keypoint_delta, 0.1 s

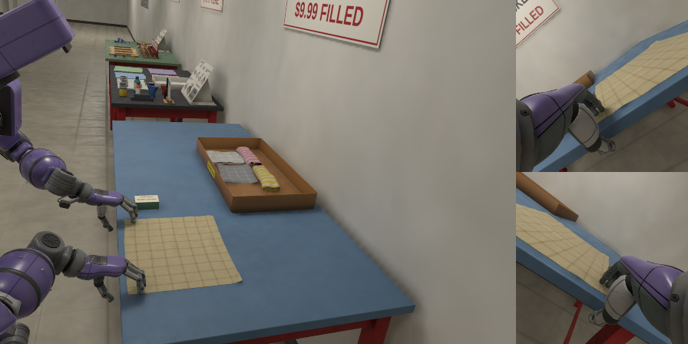R -251 694 833, 36 93 12, 87 -38 30, 59, tips 15 10 124, 21 84 125, 4 85 125, -13 84 121. L -357 694 1152, 36 93 12, -88 38 -29, 59, tips 15 -10 125, 21 -84 125, 4 -84 125, -13 -84 122. Base. Camera 694, 5 37 93, 99 -12 0

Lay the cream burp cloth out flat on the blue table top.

R500502500504497502496500499t500501500i500499500m500498501r500500500 L500502500504498501496501499t500500500i500501500m500501500r500500500 B500500500
